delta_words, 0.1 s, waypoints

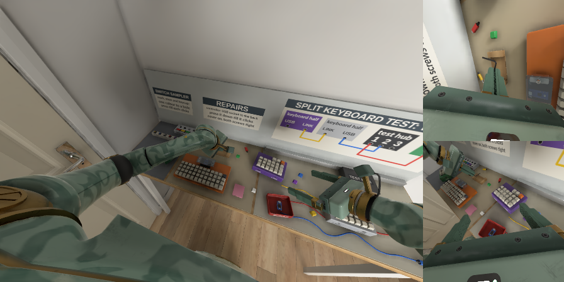R 301 425 213, -42 58 70, 86 0 51, 110. L 49 528 444, 36 82 45, -59 57 -57, 2. Base. Head 21 47. Camera 599, 0 73 68, 100 0 0

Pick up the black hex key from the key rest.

R right 0 tipaway 0 L left 6 up 2 near 4 tipaway 6 cw 9 tipleft 5 close 2 B500500500 E500500
